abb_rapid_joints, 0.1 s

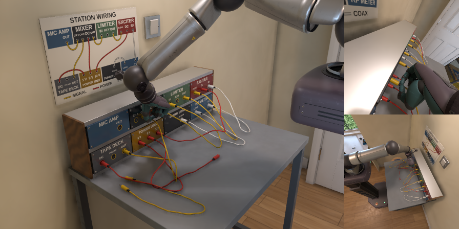R joints 1 79 40 69 92 -76 -20, 640 90 128, 24 0 -97, 1 -100 0, 0, tips 15 38 107, 19 51 108, 7 45 62, -10 43 56, -22 42 50. Torso joints 849. Base. Camera -76 785 594, 61 -68 -41, -76 -65 -3
MoveAbsJ [0.7,79.3,39.7,69.1,91.9,-76.2,-20.0], vmax, fine, tool0;
g_MoveTo 0.0;
Set_thumb [15.3,38.2,106.7];
Set_index [19.1,51.1,108.2];
Set_middle [6.5,45.0,62.1];
Set_ring [-9.8,43.4,55.7];
Set_little [-22.2,42.2,50.5];
Set_torso [849.4];
Set_base [0.0,0.0,0.0];

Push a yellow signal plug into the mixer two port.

MoveAbsJ [0.5,79.5,39.8,67.9,91.8,-76.2,-20.5], vmax, fine, tool0;
Set_thumb [20.5,60.6,90.0];
Set_index [24.2,30.9,91.2];
Set_middle [6.5,45.1,62.4];
Set_ring [-9.9,43.5,55.6];
Set_little [-21.9,41.8,50.9];
Set_base [-0.1,0.1,0.0];
